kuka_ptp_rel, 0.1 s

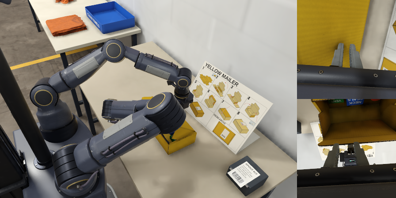R joints 5 53 50 134 53 -85 -54, 444 -45 218, 83 -1 -56, 2 100 0, 30. L joints -17 71 18 51 -38 72 -51, 596 -36 143, 0 0 -100, 100 -2 0, 12. Torso joints 558. Base. Camera 71 -668 972, 36 65 -67, 87 -49 0

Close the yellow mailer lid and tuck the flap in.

R: PTP_REL {A1 0.04, A2 0.74, A3 -0.93, A4 0.10, A5 -1.57, A6 -0.19, A7 0.67}
L: PTP_REL {A1 0.00, A2 0.05, A3 0.00, A4 -0.09, A5 0.00, A6 0.03, A7 -0.03}
L: GRIP(12.3)
